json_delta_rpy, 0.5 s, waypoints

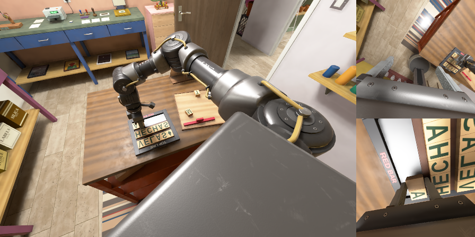R 543 -188 896, 0 0 -100, -94 35 0, 46. L 583 237 1314, 1 0 -100, 0 -100 0, 110. Base. Head -43 53. Camera 88 -51 1490, 45 -41 -79, -68 -73 -1

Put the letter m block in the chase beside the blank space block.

{"right": {"position": {"x": 0.0, "y": -0.5, "z": 11.1}, "rotation": {"roll": 0.0, "pitch": 0.0, "yaw": -0.1}, "grip": 0.45}, "left": {"position": {"x": 0.2, "y": 0.3, "z": 0.0}}, "base": {"forward": 0.0, "left": -0.2, "turn_left": 0.0}}
